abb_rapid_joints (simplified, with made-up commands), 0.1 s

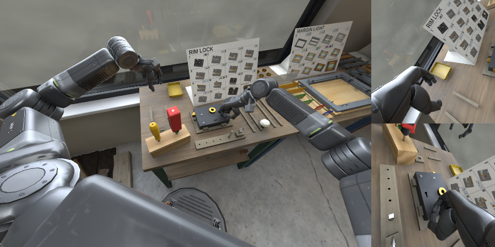R joints 74 20 -74 71 87 -67 -34, 538 -17 49, -5 -11 -99, 18 98 -12, 0, tips 18 38 106, 19 55 108, 7 44 67, -10 42 60, -21 41 55. L joints 66 68 -52 107 62 -73 36, 516 355 172, 0 0 -100, -100 -1 0, 46, tips 15 -17 124, 23 -77 125, 6 -77 126, -10 -40 66, -22 -39 59. Torso joints 258. Base. Head 21 51. Camera 98 30 557, 53 22 -82, 36 -93 -2
T_ROB_R: MoveAbsJ [74.0,19.9,-74.5,71.3,87.2,-66.7,-33.7], v10, fine, tool0;
T_ROB_R: g_MoveTo 0.0;
T_ROB_R: Set_thumb [17.6,37.9,105.6];
T_ROB_R: Set_index [18.6,55.4,108.3];
T_ROB_R: Set_middle [6.6,44.4,67.2];
T_ROB_R: Set_ring [-9.9,41.9,60.3];
T_ROB_R: Set_little [-21.3,40.6,54.6];
T_ROB_L: MoveAbsJ [65.6,67.9,-52.4,107.3,61.6,-73.0,36.2], v10, fine, tool0;
T_ROB_L: g_MoveTo 45.5;
T_ROB_L: Set_thumb [14.7,-16.6,124.3];
T_ROB_L: Set_index [23.5,-76.9,125.3];
T_ROB_L: Set_middle [6.3,-77.3,125.7];
T_ROB_L: Set_ring [-9.9,-40.5,66.2];
T_ROB_L: Set_little [-21.7,-39.3,59.2];
Set_torso [258.5];
Set_base [0.0,0.0,0.0];
Set_head [21.0,50.8];

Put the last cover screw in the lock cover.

T_ROB_R: MoveAbsJ [73.9,20.1,-74.4,71.6,87.1,-66.6,-33.6], v20, fine, tool0;
T_ROB_R: g_MoveTo 0.1;
T_ROB_R: Set_thumb [17.7,36.9,105.3];
T_ROB_R: Set_index [18.9,54.2,107.2];
T_ROB_R: Set_middle [6.6,43.4,69.2];
T_ROB_R: Set_ring [-9.8,41.2,61.9];
T_ROB_R: Set_little [-21.1,40.6,55.7];
T_ROB_L: MoveAbsJ [65.6,67.9,-52.4,107.4,61.6,-73.0,36.3], v10, fine, tool0;
T_ROB_L: g_MoveTo 45.7;
T_ROB_L: Set_thumb [14.6,-16.8,124.3];
T_ROB_L: Set_index [23.4,-77.0,125.3];
T_ROB_L: Set_middle [6.3,-77.2,125.7];
T_ROB_L: Set_ring [-9.9,-40.5,66.4];
T_ROB_L: Set_little [-21.0,-39.7,58.6];
Set_base [0.0,0.2,0.0];
